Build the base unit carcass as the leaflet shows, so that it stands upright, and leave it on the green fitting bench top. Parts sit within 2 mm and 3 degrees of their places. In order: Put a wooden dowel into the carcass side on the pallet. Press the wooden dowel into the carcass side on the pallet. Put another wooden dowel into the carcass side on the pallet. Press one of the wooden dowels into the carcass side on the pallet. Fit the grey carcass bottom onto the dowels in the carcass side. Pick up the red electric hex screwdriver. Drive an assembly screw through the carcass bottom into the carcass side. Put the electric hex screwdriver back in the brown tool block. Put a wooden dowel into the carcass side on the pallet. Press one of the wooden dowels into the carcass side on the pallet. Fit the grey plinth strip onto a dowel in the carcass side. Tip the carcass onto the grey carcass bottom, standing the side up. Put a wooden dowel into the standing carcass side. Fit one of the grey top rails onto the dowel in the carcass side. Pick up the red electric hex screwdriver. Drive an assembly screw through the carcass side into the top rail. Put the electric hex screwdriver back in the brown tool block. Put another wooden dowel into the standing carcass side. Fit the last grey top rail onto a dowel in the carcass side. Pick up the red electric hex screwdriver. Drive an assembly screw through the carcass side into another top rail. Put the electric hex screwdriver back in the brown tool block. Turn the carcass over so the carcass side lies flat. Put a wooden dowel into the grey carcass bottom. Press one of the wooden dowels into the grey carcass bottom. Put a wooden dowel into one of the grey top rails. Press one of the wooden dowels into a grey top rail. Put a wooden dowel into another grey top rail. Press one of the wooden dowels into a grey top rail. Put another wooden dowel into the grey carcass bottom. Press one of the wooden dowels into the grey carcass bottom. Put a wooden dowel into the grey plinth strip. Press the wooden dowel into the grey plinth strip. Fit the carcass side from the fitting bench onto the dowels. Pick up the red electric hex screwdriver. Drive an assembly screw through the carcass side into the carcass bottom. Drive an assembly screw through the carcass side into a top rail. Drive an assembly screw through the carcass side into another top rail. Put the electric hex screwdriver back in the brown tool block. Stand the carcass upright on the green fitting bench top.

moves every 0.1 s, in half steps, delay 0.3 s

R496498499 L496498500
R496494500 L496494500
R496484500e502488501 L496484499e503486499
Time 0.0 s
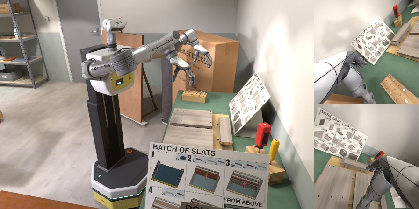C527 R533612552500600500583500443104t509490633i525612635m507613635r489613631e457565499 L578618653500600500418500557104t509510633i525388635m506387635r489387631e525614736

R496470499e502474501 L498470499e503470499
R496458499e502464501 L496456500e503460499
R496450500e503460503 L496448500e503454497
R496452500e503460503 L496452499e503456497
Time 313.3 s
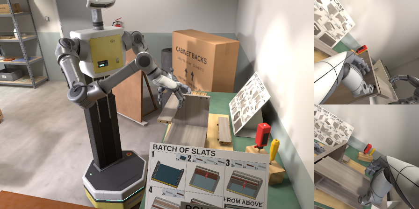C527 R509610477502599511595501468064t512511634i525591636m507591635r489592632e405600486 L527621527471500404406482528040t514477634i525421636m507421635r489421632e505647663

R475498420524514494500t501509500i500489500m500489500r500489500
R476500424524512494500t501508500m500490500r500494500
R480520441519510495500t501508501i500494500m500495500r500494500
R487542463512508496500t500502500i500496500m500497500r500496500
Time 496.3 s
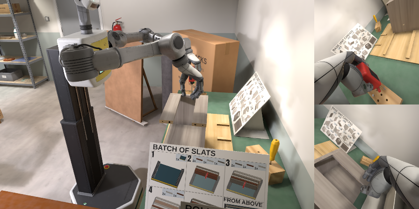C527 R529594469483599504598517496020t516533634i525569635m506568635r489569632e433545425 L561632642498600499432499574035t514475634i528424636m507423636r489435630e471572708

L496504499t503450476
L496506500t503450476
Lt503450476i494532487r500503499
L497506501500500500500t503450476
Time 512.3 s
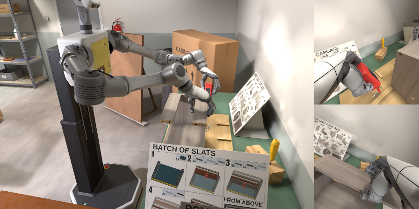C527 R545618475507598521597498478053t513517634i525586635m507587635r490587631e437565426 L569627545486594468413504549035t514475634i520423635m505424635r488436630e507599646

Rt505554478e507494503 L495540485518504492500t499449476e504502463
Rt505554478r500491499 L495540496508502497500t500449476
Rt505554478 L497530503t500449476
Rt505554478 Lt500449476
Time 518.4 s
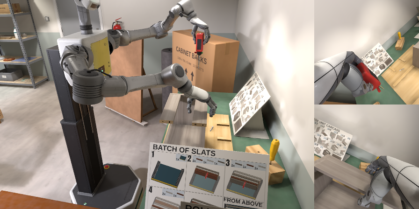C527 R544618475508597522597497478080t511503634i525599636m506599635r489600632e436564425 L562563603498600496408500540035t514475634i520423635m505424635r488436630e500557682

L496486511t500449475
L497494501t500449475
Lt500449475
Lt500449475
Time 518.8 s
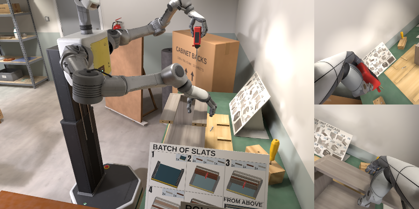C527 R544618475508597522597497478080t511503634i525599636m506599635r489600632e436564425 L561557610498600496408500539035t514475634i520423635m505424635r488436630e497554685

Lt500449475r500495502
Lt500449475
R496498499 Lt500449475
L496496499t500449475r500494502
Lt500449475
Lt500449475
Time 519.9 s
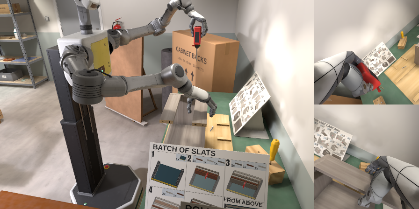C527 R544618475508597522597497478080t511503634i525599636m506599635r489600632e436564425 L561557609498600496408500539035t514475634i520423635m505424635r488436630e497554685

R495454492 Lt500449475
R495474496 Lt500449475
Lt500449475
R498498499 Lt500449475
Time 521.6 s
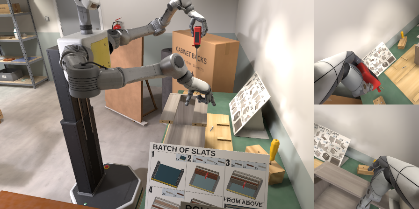C527 R544607472508597522597497478073t509490633i517610635m507547582r489543573e434558424 L561557609498600496408500539035t514475634i520423635m505424635r488436630e497554685

Rt502510500i500493499 Lt500449475
Rt502510500i500495499 Lt500449475m500520492
Rt502510497i500494499 Lt500449475
Rt502511494i500492497 Lt500450475
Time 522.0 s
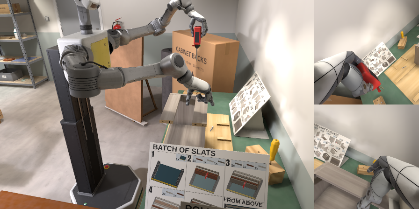C527 R544606472508597522597497477060t510498634i516602637m507547580r490543571e434558424 L561557609498600496408500539035t514475634i520423635m505424635r488436630e497554685

Rt503511491i500490493 Lt500450475
Rt503510491i500490490 Lt500450475 B500502499
Rt502510494i500490491 Lt500450476 B498510497
Rt502508497i501490495 Lt500450476 B496522493
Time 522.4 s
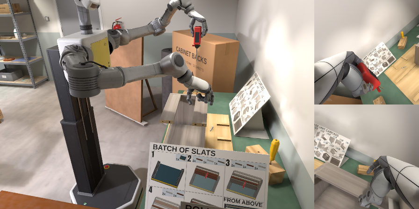C527 R544606472508597522597497478042t513512630i516592634m507547580r490543571e434558424 L561557609498600496408500539035t514475634i520423635m504424635r488436630e497554685

Rt501506499i501490498 Lt500450476 B494533488
R497492514i501490500 Lt500450476 B492543485
Rt500502500i500495500 Lt500450476 B491551483
Rt500503500i500495500 Lt500450476 B490557481
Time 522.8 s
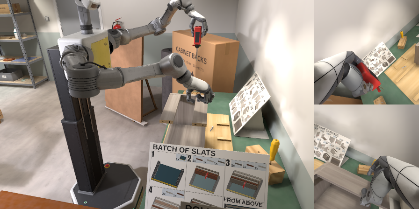C527 R542607475509597522597497476023t515524622i517579624m507547580r490543571e431557432 L561557611498600497409499541035t514475634i520423635m504424635r488436630e499554692

Rt501505500i501496500 Lt500450476 B490561479
Lt500450476 B490562478
Rt500504500i500498500 Lt500450476r500495501 B490561479
Rt500501500i500497499 Lt500450476 B490558481
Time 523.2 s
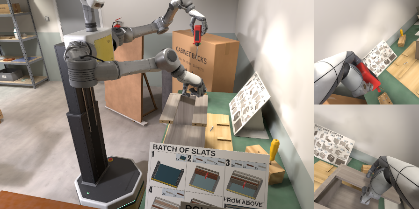C527 R538606492510597521596496471016t516527622i518571624m507547580r490543571e424557455 L564557628498600496411500545035t514475634i520423635m504424635r488436630e508554710

Rt500507499i501492497m500500498r500501498 Lt500450476 B491551483
Rt500502500i500499500m500500501r499500500 Lt500450476r500496501 B492543485
Ri499502501m500500501 Lt500450476r500497501 B494533489
Rm500500501r500500501 Lt500450475 B496522492
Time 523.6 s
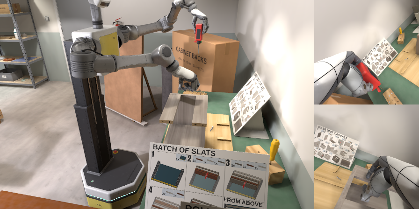C527 R534606509511597520594497465010t516531622i518568623m507547580r490543571e419558478 L570557643498600497414500551035t514475634i520423635m504424635r487436629e517554727

Ri500502500 Lt500450475 B498510496
Lt500450475
Lt500450475
Lt500450475
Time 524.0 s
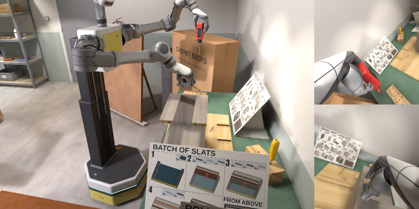C527 R533606518512597520592496462008t517533622i518568624m507547580r489543571e416558488 L572557651497600496416500554035t514475634i519423635m504424635r487436629e522554734

Lt500450475
Lt500450475
Lt500450475
Lt500450475
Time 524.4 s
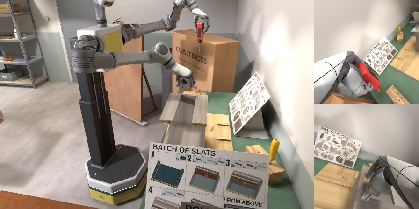C527 R532606517512597520592497462009t517533622i518568623m507547580r489544571e416557488 L572557649498600497416500554035t514475633i519423635m504424635r487436629e521554735

Lt500450475
Lt500450475
R497498501 Lt500450475
R519508512495502502500 Lt500450475
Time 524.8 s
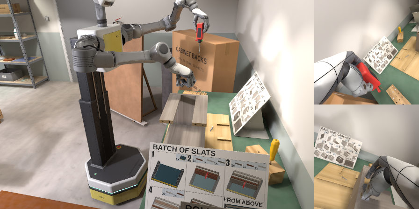C527 R532606517512597520592497462009t517533622i518568623m507547580r489544571e417557488 L572557650497600497416500554035t514475633i519423635m504424635r487436629e521554735

R544520524489502506500 Lt500450475
R571534534484504509500 Lt500450475
R587542540480506512500 Lt500450475
R592550544479506511500 Lt500450475
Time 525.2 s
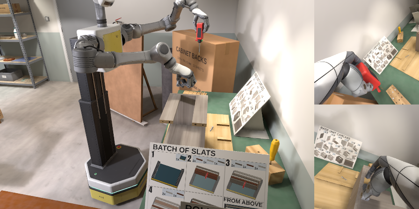C527 R535607518511598518592497461009t517533622i518568623m507547580r489544571e424559490 L571557650498600497416500554035t514475633i519423635m504424635r487436629e521554735

R588556545479506509500 Lt500450475
R575570540479506509500e607532578 Lt500450475
R564582533480504507500 Lt500450475
R550592526485504505500 Lt500450475
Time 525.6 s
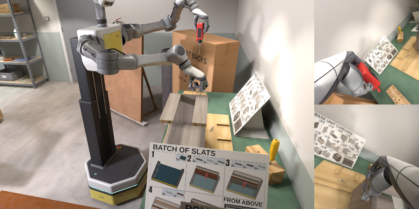C527 R554618526502600504591500458009t517533622i518569623m507547580r489544571e448566503 L572557650497600497416499554035t514475633i519423635m504424635r487436629e521554735

R540600520488504504500 Lt500450475
R533606515489502502500 Lt500450475
R529608513489502502500e544562575 Lt500450475
R525602514490502503500 Lt500450475
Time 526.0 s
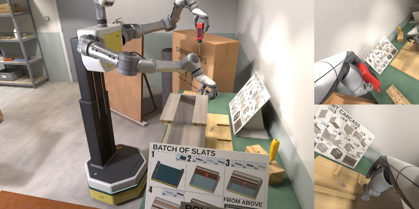C527 R568637532495600492589501455009t517533622i518569623m507547580r489544571e464576518 L572557650498600497416500554035t514475633i519423635m504424635r487436629e521554735

R521592512493502502500 Lt500450475
R513576510494502500500 Lt500450475
R505560504 Lt500450476r500496502
R499550502 Lt500450476
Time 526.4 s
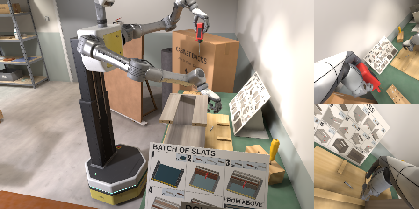C527 R575660535491599485589501454009t517533622i518569623m507547580r489544571e472589534 L572557650498600497416500554035t514475633i519423635m504424635r487436629e521554735

R494550500 Lt500450475r500495502
R494544498 Lt500450475r500493502
R496538499498500499500 Lt500450475
R496522500 Lt500450476
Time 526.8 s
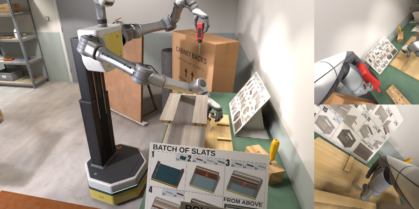C527 R577673536491598483588500453009t517533622i518569623m507547580r489544571e474597543 L572557650498600497416500554035t514475634i519423635m504424635r487436630e521554735

Lt500450476r500495502
Lt500450476
Lt500450476
Lt500450476r500494502
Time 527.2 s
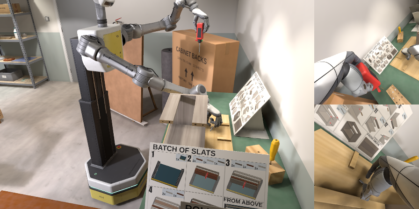C527 R577681536491598483588500453009t517533622i518569623m507547580r489544571e474601548 L572557650497600497416500554035t515474634i519423635m504424635r487436630e521554735

R494498500 Lt500450476
Lt500450476
R492498499 Lt500450476
Lt500450476
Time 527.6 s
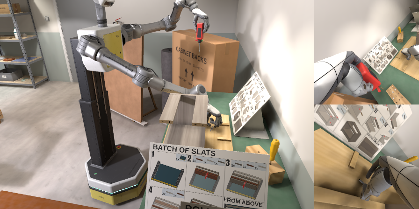C527 R577681536491598482588500453009t517533622i518569623m507547580r489544571e474601547 L572557650497600497416500554035t514475634i519423635m504424635r487436630e521554735

Lt500450476
Lt499450476
Lt499450476
R495500502 Lt499450476
R497508503 Lt499450476
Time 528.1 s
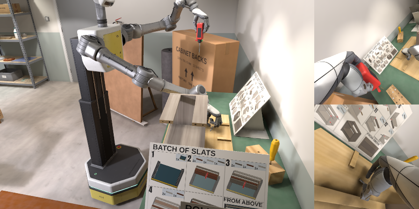C527 R577681536491598482588500453009t517533622i518569623m507547580r489544571e474601547 L572557650497600497416500554035t514475634i519423635m504424635r487436630e521554735

R498514506 Lt499450476
R496512505 Lt499450476
R495506502 Lt499450476
Lt499450476
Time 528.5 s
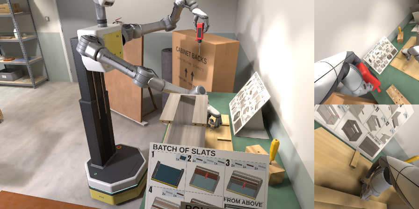C527 R578683537491598483588500453009t517533622i518569623m507547580r489544571e475602551 L572557650497600497416500554035t514475634i519423635m504424635r487436630e521554735

Lt499450476
Lt499450476r500494501
Lt499450476
Rt500502500i500498500 Lt499450476
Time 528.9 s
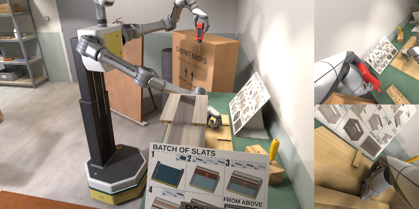C527 R578684537491598483588500453009t517533622i518568623m507547580r489544571e475603553 L572557650498600497416500554035t514475634i519423635m504424635r487436630e521554735

Rt501504500i500496500 Lt499450476r500498501
Ri500496500 Lt499450476r501499501
Rt501505500i500495500 Lt499450476
Rt501504500 Lt499450476r500494502
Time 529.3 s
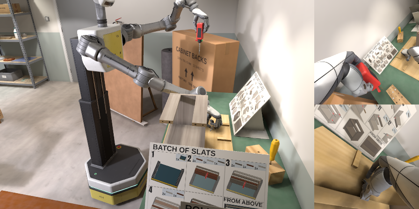C527 R578684537491598482588500453007t517534622i518567623m507547580r489544571e475603553 L572557650497600497416500554035t514475634i519423635m504424635r487436629e521554735

Rt501504500i501496500 Lt499450476r500493502
Rt501504500i501496500 Lt499450476
Rt501504500i501496500 Lt499450476r500495501
Rt501504500i500496500 Lt499450476r500496501
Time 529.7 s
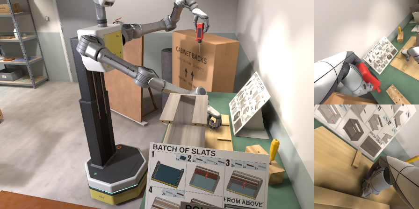C527 R578684537491598482588500453000t518540622i519563623m507547580r489544571e475603553 L572557650497600497416500554035t514475634i519423635m504424635r487436630e521554735

Rt500501500i499500500 Lt499450476r500497501
Rt500503499i500497499m500500499r500500499 Lt499450476r500498501
R492498499t500504498i500496498m500500496r500500497 Lt499450476
Rt500505498i501495498 Lt499450476r500496501
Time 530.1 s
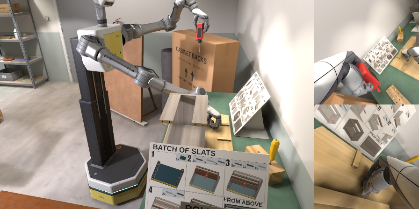C527 R578684537491598482588500453000t518542623i519560624m507547580r489544571e475603553 L572557650497600497416500554035t514475634i519423635m504424635r487436629e521554735

Rm500500496r500500497 Lt499450476r500495502
Rt500505498m500500497r500500497 Lt499450476
Rt500505498m500500497r500500497 Lt499450476r500496501
Rt500503499i500498500m500500497r500500497 Lt499450476r500495502
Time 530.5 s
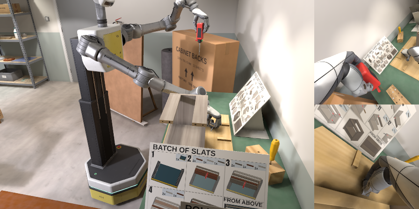C527 R578684537491598482588500453000t518542622i519559623m507547576r489544568e475603553 L572557650497600497416500554035t514475634i519423635m504424635r487436629e521554735

Rt500503499m500501498r500501498 Lt499450476
Rt500503499 Lt499450476r500496501
Rt500503499m500500501 Lt499450476r500494502
R492500499t500504499 Lt499450476
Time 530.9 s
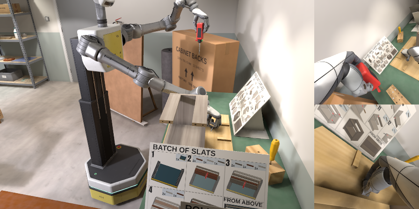C527 R578684537491598482588500453000t518542622i519559623m507547572r489544565e475603553 L572557650497600497416500554035t514475634i519423635m504424635r487436630e521554735

Rt500504498i500497499 Lt499450476r500496501
R491498501t500505498m500500499 Lt499450476r500495501
Rt500506498i501496498m500501498r500501499 Lt499450476
Rt500506498 Lt499450476r500497501
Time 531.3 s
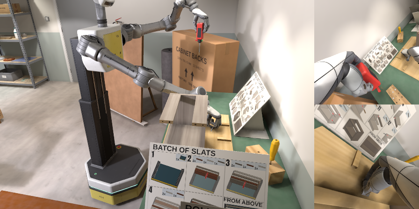C527 R578684537491598482588500453000t518542622i519559623m507547573r489545564e475603553 L572557650498600497416500554035t514475634i519423635m504424635r487436630e521554735

Rt500506498m500501498r500501498 Lt499450476r501498501
Rt500505498 Lt499450476
R492496499 Lt499450476m502520492r500497501
R492490499 Lt499450476r500496502
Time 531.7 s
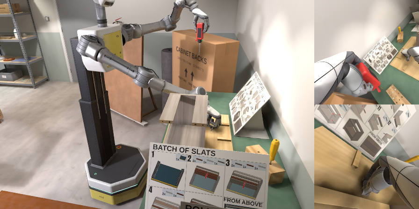C527 R578684537491598482588500453000t518543622i520559623m507548571r489546563e475603552 L572557650497600497416500554035t514475634i519423635m504424635r487436629e521554735

R494482500503498499500t500504498i500497499 Lt499450476
R494478500t500503499i500498500m500499501r500499501 Lt499450476r500495502
R492478499t500503499m500499502r500499502 Lt499450476r500494502
R494474500t500503499m500499503 Lt499450476
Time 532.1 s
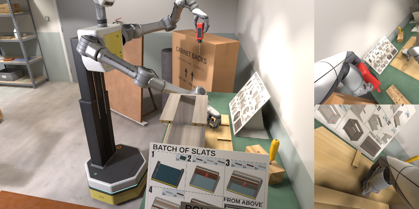C527 R578683537491598483589500454000t518543622i519559623m507548570r489546562e474602550 L572557650497600497416500554035t514475634i519423635m505424635r487436630e521554735

R494468498t500503499r500500502 Lt499450476
R494460500 Lt499450476
R494454500 Lt499450476
R496456500 Lt499450476
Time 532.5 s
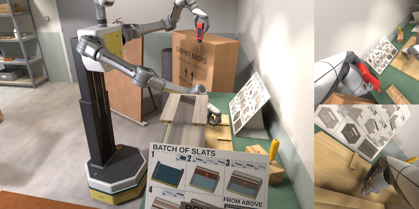C527 R578677537492598483589500454000t518543622i519559624m507547573r489545564e474599545 L572557650497600497416500554035t514475634i519423635m505424635r487436630e521554735

R496466499 Lt499450476
R496482500 Lt499450476
Lt499450476
Lt499450476
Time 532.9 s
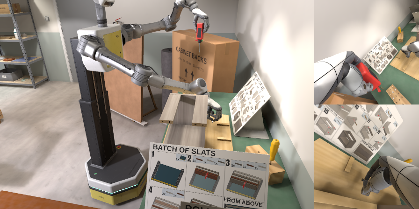C527 R578669537492598483589500454000t518543622i519559624m507547573r489545565e473595540 L572557650497600497416500554035t514475634i519423635m505424635r487436630e521554735

Lt499450476
Lt499450476r500495501
Lt499450476
R496496499 Lt499450476
Lt499450476r500497501
Rt499503499i500497498 Lt499450476r500498501
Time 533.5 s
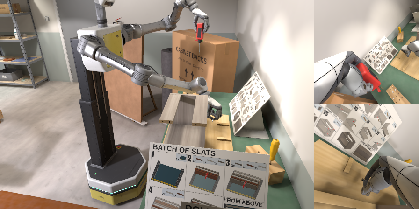C527 R578669537491598483589500454000t518543622i519559624m507547573r489545565e473595540 L572557650497600497416500554035t514475634i519423635m505424635r487436630e521554735

Rt499503499 Lt499450476
Rt499503499 Lt499450476r500496501
R494496500t499503499 Lt499450476r500495502
R495474502t499503499 Lt499450476
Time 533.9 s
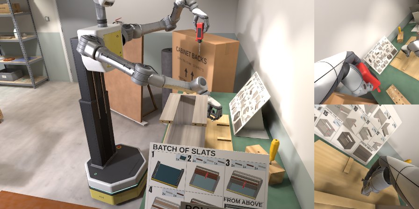C527 R578668537491598483589500454000t518543623i519559624m507547573r489545565e473595540 L572557650497600497416500554035t514475634i519423635m505424635r487436630e521554735

R496444505t499503499e504468489 Lt499450476r500496501
R496424505501498498500t499503499e504454478 Lt499450476r500495501
R492414505503498499500t499503499 Lt499450476
R485410501504494500500t499503499 Lt499450476r500497501
